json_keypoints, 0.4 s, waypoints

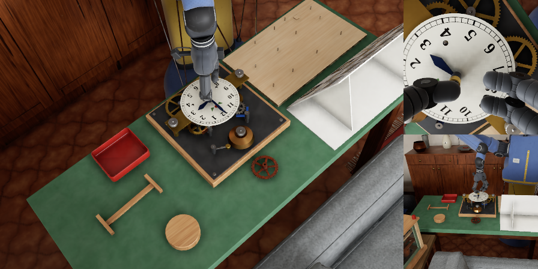R 650 -251 946, 1 0 -100, -89 46 -1, 23, tips 0 -23 159, 15 23 160, -15 23 160. Camera 1396 -490 1929, -52 13 -84, 39 91 -10
{"arm": {"points": [648.6, -250.8, 1065.7, 669.1, -261.3, 946.0, 630.8, -241.2, 945.5], "thumb": [0.0, -23.0, 159.2], "index": [15.2, 22.7, 160.0], "middle": [-15.2, 22.7, 160.0]}}

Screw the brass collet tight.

{"arm": {"points": [657.8, -256.1, 1067.6, 677.9, -266.6, 947.5, 636.3, -244.8, 947.8], "thumb": [0.0, -27.0, 162.3], "index": [15.2, 23.0, 159.9], "middle": [-15.2, 22.2, 160.0]}}
